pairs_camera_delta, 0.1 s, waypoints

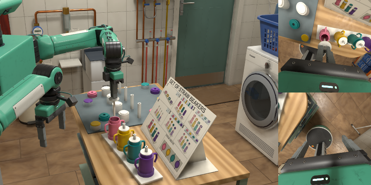R -287 139 1147, -2 91 41, -30 39 -87, 110. L -112 11 1528, -1 91 41, 47 37 -80, 11. Base. Camera 873, 2 -91 -41

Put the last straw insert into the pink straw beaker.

R: position x=+0 y=+0 z=+0 rotation rx=-0.1 ry=-0.3 rz=+0.0 | L: position x=+0 y=+27 z=+12 grip=-11 | base forward=+0 left=+0 turn_left=+0.0
